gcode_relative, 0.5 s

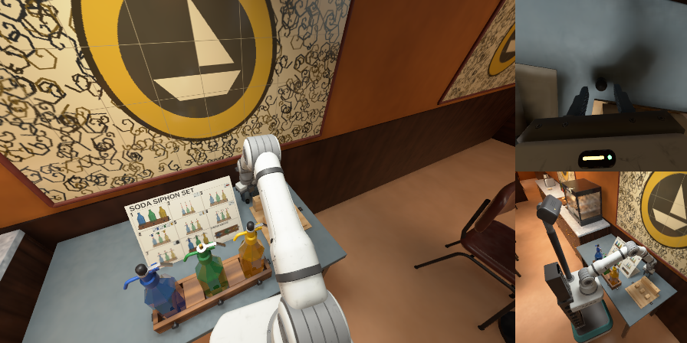R 700 -18 788, 1 0 -100, 40 -92 0, 44. Base. Camera 5 126 1578, 73 -21 -65, -28 -96 0

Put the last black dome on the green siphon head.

G91 G1 X-0.9 Y0.3 Z-26.8
